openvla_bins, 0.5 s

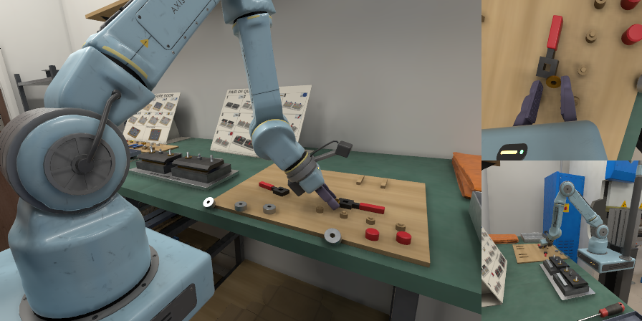R 194 89 531, 68 73 9, -19 30 -94, 31. Base. Camera 267, -6 -96 -28

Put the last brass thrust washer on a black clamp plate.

128 128 128 128 128 128 63 128 128 128
